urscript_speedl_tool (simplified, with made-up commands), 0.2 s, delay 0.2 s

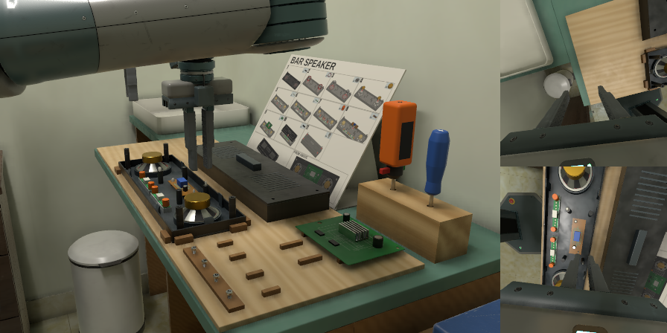R -101 283 900, 0 100 1, 90 0 45, 20. L -338 215 1333, 1 100 0, 33 -1 -95, 70. Base. Camera 1167, 0 31 95, 100 1 0

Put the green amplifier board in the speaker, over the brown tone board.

right: speedl(in_tool([-0.214, 0.110, 0.000, 0.00, 0.00, 0.00]), a=5)
right: rq_move(172)
left: speedl(in_tool([0.000, 0.000, 0.000, 0.00, 0.00, 0.00]), a=5)
left: rq_move(116)
set_base([0.000, 0.000, 0.00])
